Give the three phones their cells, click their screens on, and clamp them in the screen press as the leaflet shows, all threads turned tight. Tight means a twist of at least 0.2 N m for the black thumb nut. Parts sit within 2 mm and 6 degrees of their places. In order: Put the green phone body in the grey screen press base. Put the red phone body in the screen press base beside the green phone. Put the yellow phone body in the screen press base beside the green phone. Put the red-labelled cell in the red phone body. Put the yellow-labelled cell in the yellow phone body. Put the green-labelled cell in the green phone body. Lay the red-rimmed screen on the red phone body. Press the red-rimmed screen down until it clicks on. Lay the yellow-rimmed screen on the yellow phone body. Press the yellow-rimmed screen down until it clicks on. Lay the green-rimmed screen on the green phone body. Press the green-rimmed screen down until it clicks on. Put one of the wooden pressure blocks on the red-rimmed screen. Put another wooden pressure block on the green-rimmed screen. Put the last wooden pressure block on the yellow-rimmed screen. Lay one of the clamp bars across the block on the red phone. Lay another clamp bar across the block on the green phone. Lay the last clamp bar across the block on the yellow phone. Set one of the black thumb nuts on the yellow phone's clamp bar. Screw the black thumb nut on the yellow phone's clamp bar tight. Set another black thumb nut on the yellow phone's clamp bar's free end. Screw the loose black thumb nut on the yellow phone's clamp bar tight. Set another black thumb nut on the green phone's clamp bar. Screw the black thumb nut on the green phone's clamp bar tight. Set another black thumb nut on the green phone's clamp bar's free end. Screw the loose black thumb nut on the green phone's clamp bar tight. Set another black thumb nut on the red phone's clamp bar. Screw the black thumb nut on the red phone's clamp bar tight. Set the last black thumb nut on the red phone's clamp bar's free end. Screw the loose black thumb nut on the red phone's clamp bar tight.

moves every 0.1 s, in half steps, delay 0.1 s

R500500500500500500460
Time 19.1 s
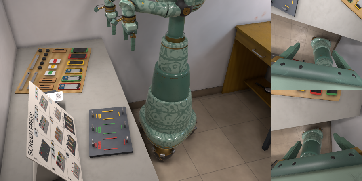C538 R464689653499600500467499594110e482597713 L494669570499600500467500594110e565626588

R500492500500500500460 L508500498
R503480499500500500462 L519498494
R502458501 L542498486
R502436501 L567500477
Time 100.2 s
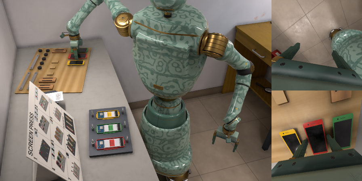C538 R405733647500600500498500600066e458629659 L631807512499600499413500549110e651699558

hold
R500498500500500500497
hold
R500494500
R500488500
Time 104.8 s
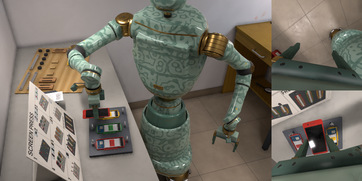C538 R459711478499600500487499599057e429670546 L631807512499600499413500549110e651699558

R565538394496498498500
R555556412496498498500
R541570433
R524566461
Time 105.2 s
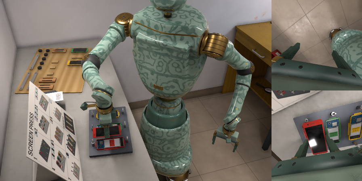C538 R473722456499600501486499599057e454674525 L631807512499600499413500549110e652699558

R509550484
R501530498
hold
hold
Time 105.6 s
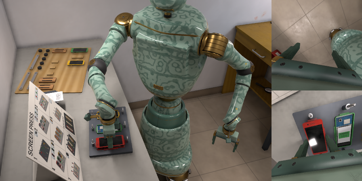C538 R474729454500600500486500599057e457677524 L631807512499600499413500549110e652699558

hold
hold
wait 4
R500504500
R500508500
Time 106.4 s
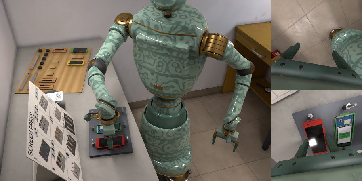C538 R474729454500600500486500599057e457677525 L631807512499600499413499549110e652699558

R502510501
R502508501
hold
hold
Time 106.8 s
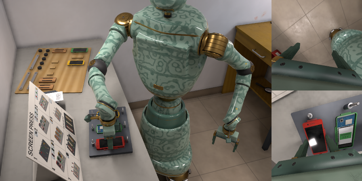C538 R474730454500600500486500599057e457678525 L631807512499600499413499549110e652699558

hold
R500504500500500500507
hold
hold
hold
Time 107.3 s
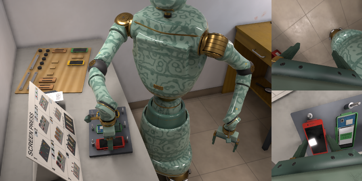C538 R474731454500600500486500599064e458678525 L631807512499600499413499549110e652699558

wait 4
R499490502
R499482502
R501484503
hold
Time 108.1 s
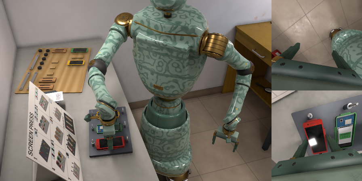C538 R474729454500600500486500599064e457677525 L631807512499600499413499549110e652699558

hold
hold
R502500501500500500464
hold
hold
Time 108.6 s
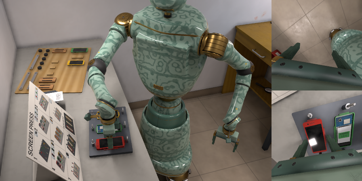C538 R474729454500600500486500599049e457677525 L631807512499600499413499549110e652699558

R500498500
R500502500
R500506500
R499512502
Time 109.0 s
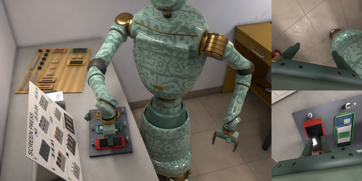C538 R474729454500600500486500599028e457677525 L631807512499600499413499549110e652699558

R499516502
R499522502
R499528502
R499532502
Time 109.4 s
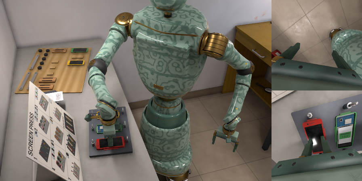C538 R474730454500600499486501599028e457678525 L631807512499600499413500549110e651699558

R499536502 L498500499
R499538502
hold
R499532502
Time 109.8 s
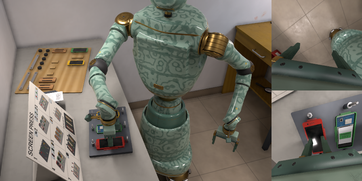C538 R474730454499600499486501599028e458678525 L631807512499600499413499549110e651699558

R499520502
R499508502
R499496502
R499486502
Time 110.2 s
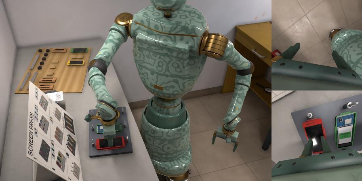C538 R474730454500600500486500599028e457678525 L631807512499600499413499549110e651699558

R500482500
R500486500
R500494500
hold
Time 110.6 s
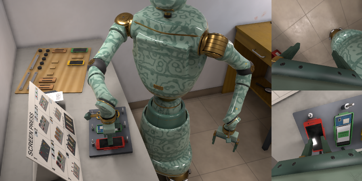C538 R474727454500600500486500599028e457677525 L631807512499600499413499549110e652699558

hold
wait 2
R498486508500496500532
R492470519500492500500
R476460544500482500500
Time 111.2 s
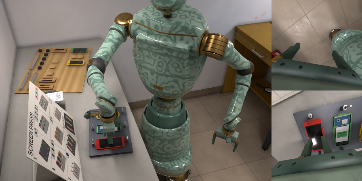C538 R473724456500600499483500599060e454676526 L631807512499600499413499549110e652699558

R458460573500472500500
R444468599500462500500
R439478612503454499500
R437488616503448499500e419510599
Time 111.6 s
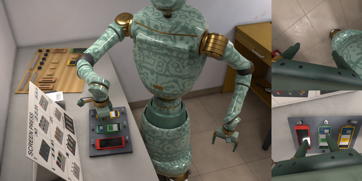C538 R464718471499600498462501593060e440676536 L631807512499600499413499549110e651699558

R437492616503446499500e431514606
R436498618503442499500e442512610
R437500616503438499500e449508614
R440500615502436501500e459506617
